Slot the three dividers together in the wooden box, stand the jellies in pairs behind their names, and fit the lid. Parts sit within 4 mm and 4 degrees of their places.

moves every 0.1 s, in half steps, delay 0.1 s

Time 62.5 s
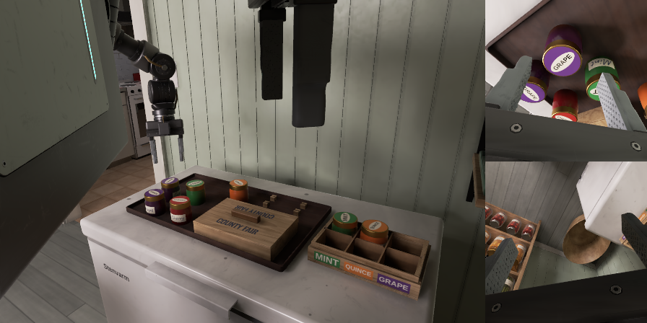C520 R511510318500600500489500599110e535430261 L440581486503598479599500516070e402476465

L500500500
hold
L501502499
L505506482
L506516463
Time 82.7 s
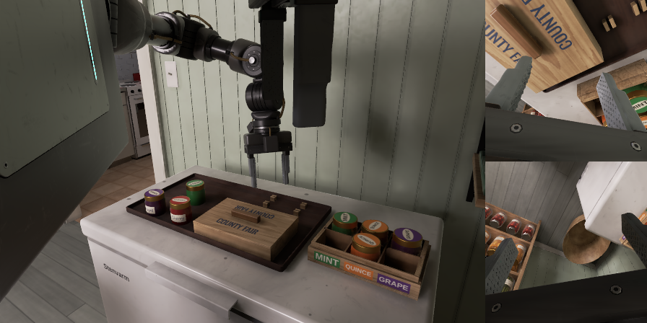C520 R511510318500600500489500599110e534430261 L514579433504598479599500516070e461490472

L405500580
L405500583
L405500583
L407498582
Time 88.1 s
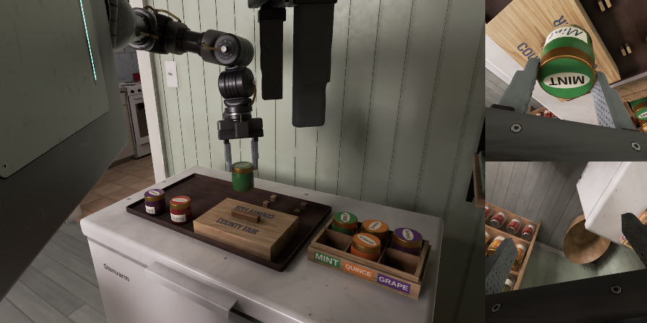C520 R511510318500600500489500599110e534430261 L502573439503598479599500516055e446487474

L595496423
L593498421
L596498421
L598500420
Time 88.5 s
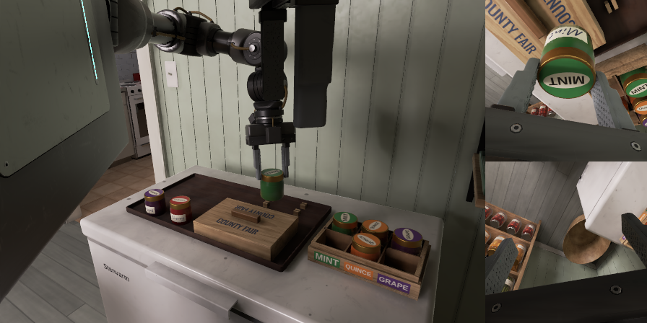C520 R511510318500600500489500599110e534430261 L520573424503598479599500516055e469489471

L596502421
L595506423
L588514427e597512440
L578524434501500499500e585510441
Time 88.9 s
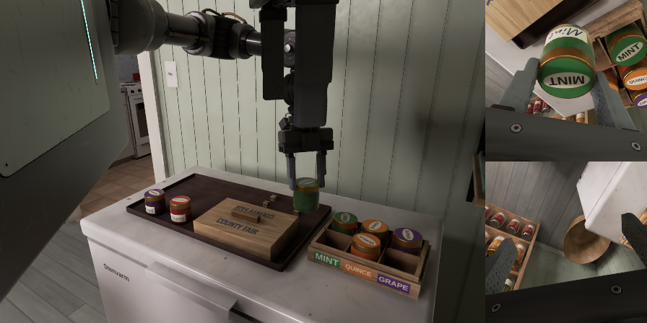C520 R511510318500600500489500599110e534430261 L538573410503598479599500516055e490492461

L553530454
L532530475
L511520492
hold
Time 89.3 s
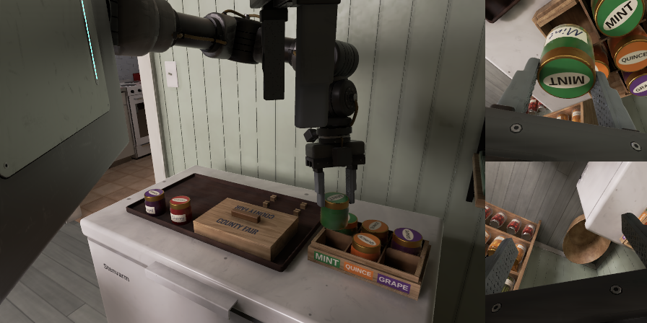C520 R511510318500600500489500599110e534430261 L549578400503598480599500516055e502494452

L499500501
hold
hold
L500520497
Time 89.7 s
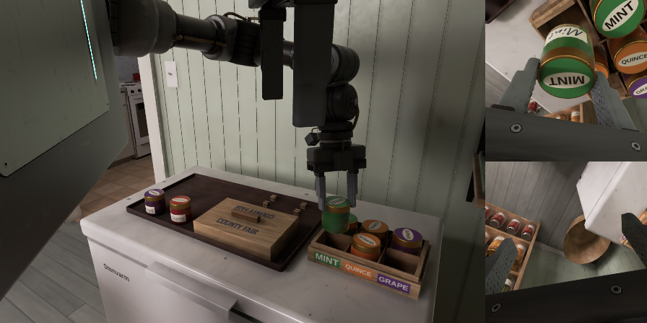C520 R511510318500600500489500599110e534430261 L550580400504598480599500516055e503495451

L500540497
L497554497
L499552499
L499552499
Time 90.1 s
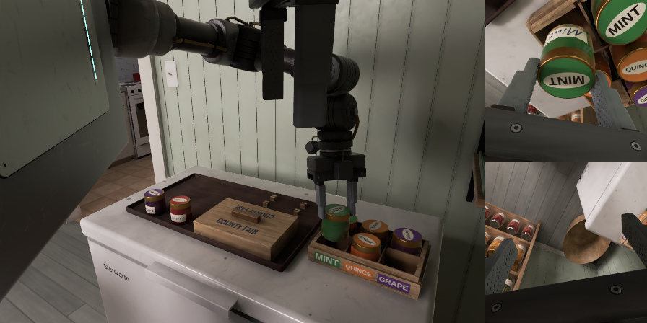C520 R511510318500600500489500599110e534430261 L550586399503598480599500516055e503499450

L500552500
L500544500
L500532500
hold
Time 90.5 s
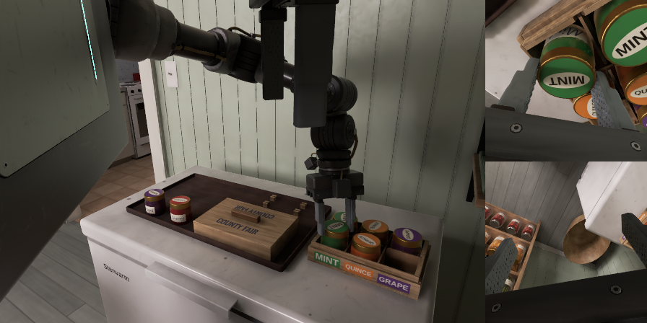C520 R511510318500600500489500599110e534430261 L550596399503598480599500516055e503504449

hold
hold
L499502499500500500512
hold
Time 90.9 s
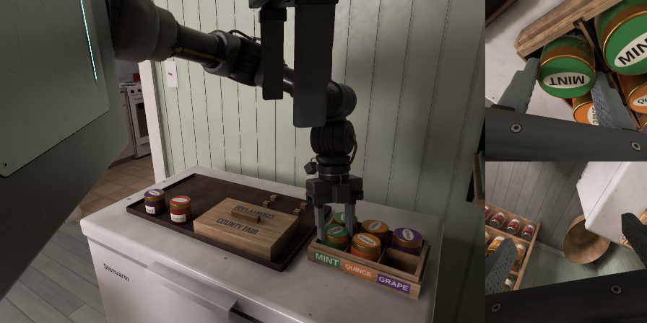C520 R511510318500600500489500599110e534430261 L550598399504598480599500516055e503505448

hold
hold
L500484500
L500458500
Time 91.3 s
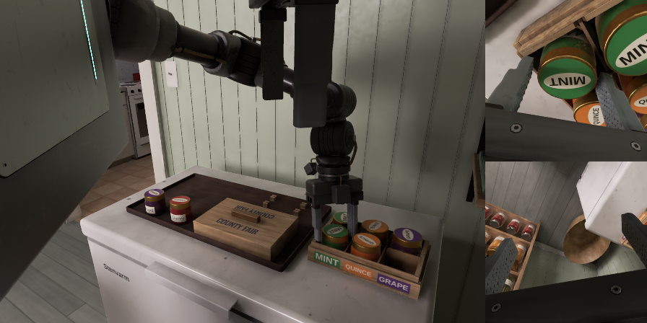C520 R511510318500600500489500599110e534430261 L550598399503598480599500516067e503506448

L493428504
L476408512500500500503
L447416529e452448549
L420442544e431460558
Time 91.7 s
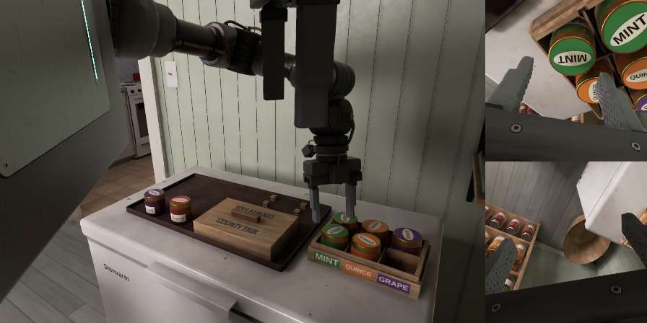C520 R511510318500600500489500599110e534430261 L547585401504598480599499516067e502500452

L401472556e413474562
L394490560
L391498560
L391502560
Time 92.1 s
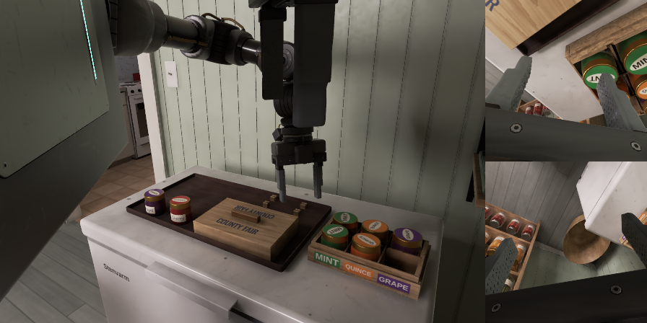C520 R511510318500600500489500599110e534430261 L529579411504598480599499516070e486494463

L393500559
L393500559
L390500559
L390500562
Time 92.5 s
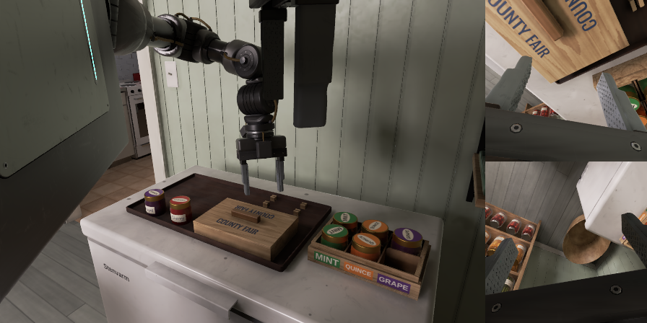C520 R511510318500600500489500599110e534430261 L509579422504598480599499516070e465492471

L391500560
L393500559
L391500557
L390498559
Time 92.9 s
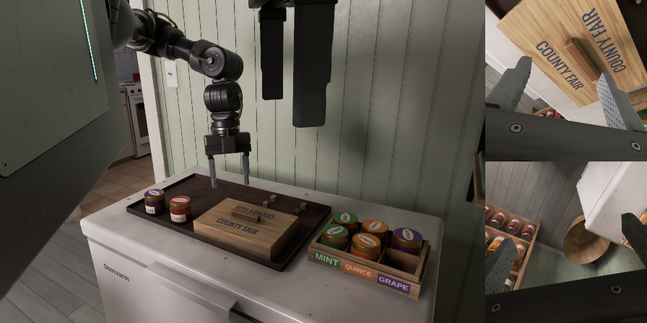C520 R511510318500600500489500599110e534430261 L489579434504598480599500516070e441487474

L393498559e382466481
L393500562e383468474
L391500560
L391500560
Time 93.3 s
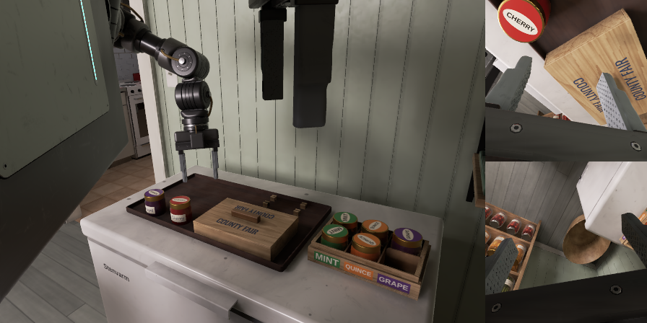C520 R511510318500600500489500599110e534430261 L469579445503598480599500516070e418480472

L391500560
L393500559e416470459
L397502557
L400504555
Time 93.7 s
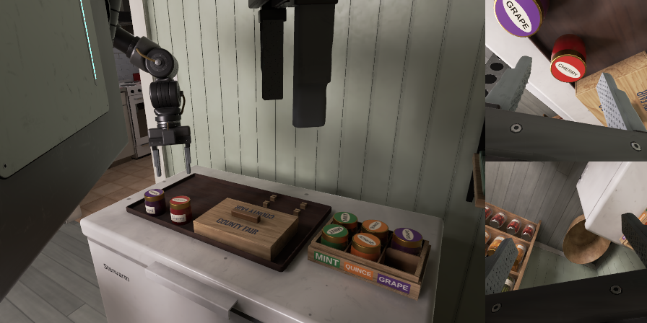C520 R511510318500600500489500599110e534430261 L449579456503598480599500516070e401473465

L417506547
L441510534
L466510519
L486506508
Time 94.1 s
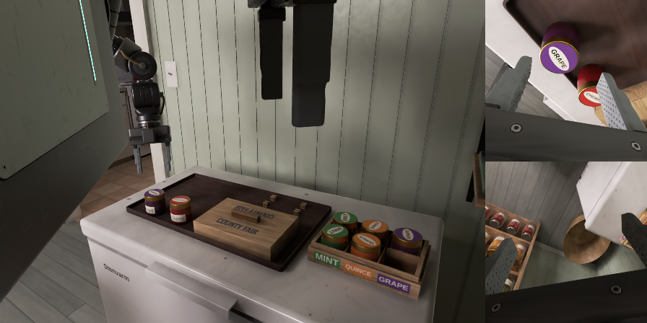C520 R511510318500600500489500599110e534430261 L435581464504598480599500516070e392470459

hold
hold
hold
L503506480
L506516463
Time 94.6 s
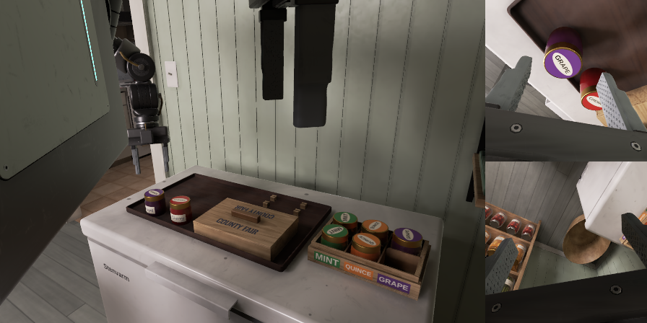C520 R511510318500600500489500599110e534430261 L433581465503598480599500516070e391470459

L508536453e503524506
L506554461e511538512
L505562476
L502558490
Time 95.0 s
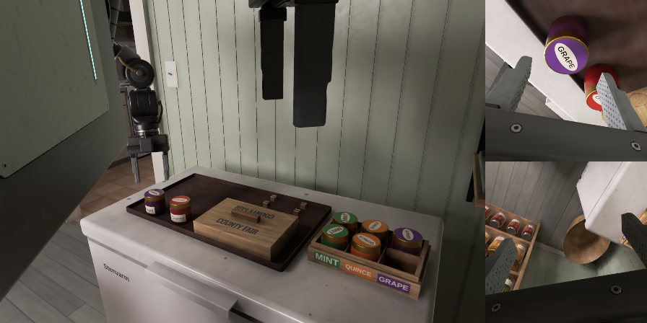C520 R511510318500600500489500599110e534429261 L435587458503598480599500516070e392473460

L500546500
L499534501
L500520500
hold
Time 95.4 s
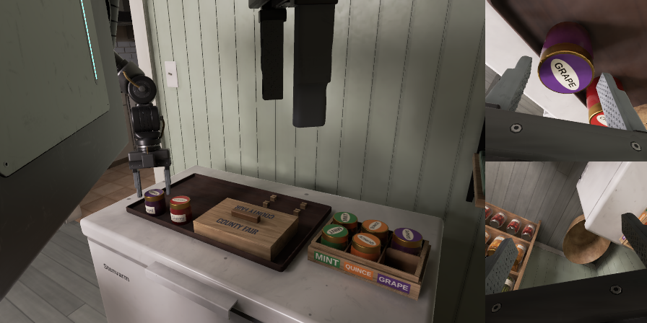C520 R511510318500600500489500599110e534430261 L435597457503598480599500516070e396478463

hold
L500498500500500500460
L500498500500500500460
L500500500500500500460
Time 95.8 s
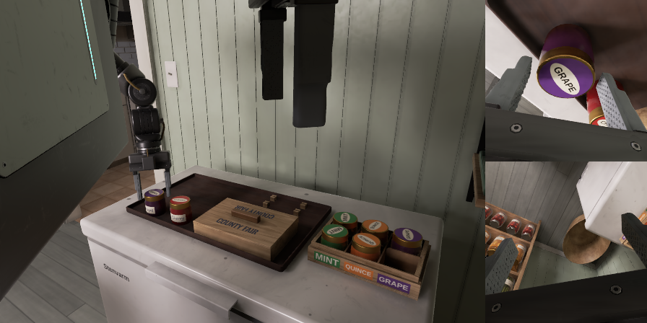C520 R511510318500600500489500599110e534430261 L435598457503598480599500516070e397479463

hold
L500500500500500500460
L500500500500500500490
L500500500500500500490
L500500500500500500490
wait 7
L500502500
hold
hold
L500476500
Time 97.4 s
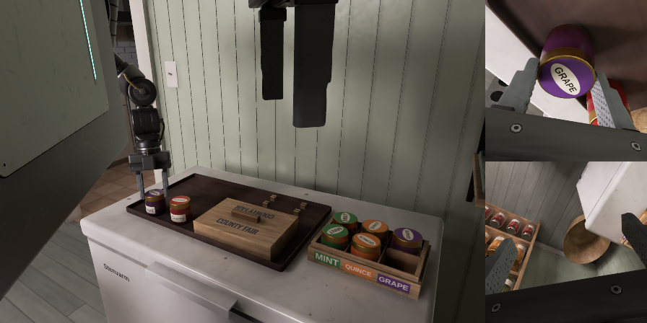C520 R511510318500600500489500599110e534430261 L435598457503598480599500516055e397479463

L501450499
L503414497e464458474
L509394492e460448470
L531394481e478454480
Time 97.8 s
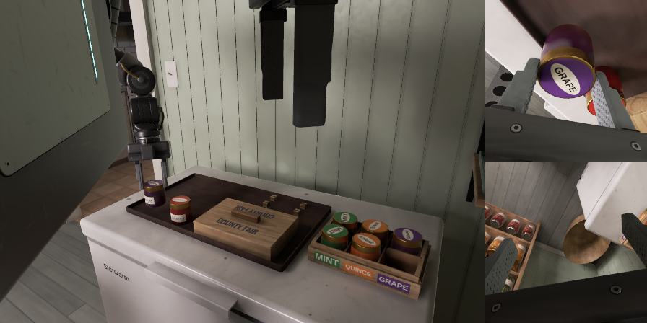C520 R511510318500600500489500599110e534430261 L435587457503598480599500516055e393475461

L560412467e508472500
L589446454e539502523
L604476447
L613494441
